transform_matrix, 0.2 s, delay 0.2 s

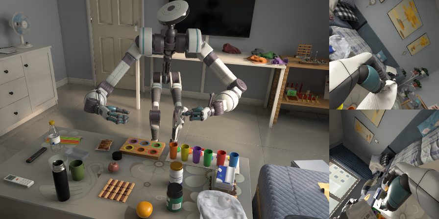R 802 -297 324, 1 99 -15, 100 -1 0, 55, tips 21 20 153, 29 95 155, 6 96 154. L 799 51 329, 0 -100 -5, -100 0 0, 0, tips 17 -49 152, 26 -63 155, 8 -56 79. Camera 2145 -167 967, -91 7 -41, 6 100 3
right matrix: 0.000 1.000 0.009 0.802 0.146 -0.009 0.989 -0.297 0.989 0.001 -0.146 0.324; gripper: 0.055; thumb: 0.021 0.020 0.153; index: 0.029 0.095 0.155; middle: 0.006 0.096 0.154
left matrix: -0.002 -1.000 -0.002 0.799 -0.050 0.002 -0.999 0.051 0.999 -0.002 -0.050 0.329; gripper: 0.000; thumb: 0.017 -0.049 0.152; index: 0.026 -0.063 0.155; middle: 0.008 -0.056 0.079

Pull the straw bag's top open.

right matrix: 0.005 1.000 0.008 0.802 0.143 -0.009 0.990 -0.297 0.990 -0.004 -0.143 0.324; gripper: 0.056; index: 0.029 0.096 0.155; middle: 0.006 0.096 0.155
left matrix: -0.004 -1.000 -0.002 0.799 -0.053 0.003 -0.999 0.051 0.999 -0.004 -0.053 0.331; thumb: 0.026 -0.082 0.138; index: 0.032 -0.030 0.138
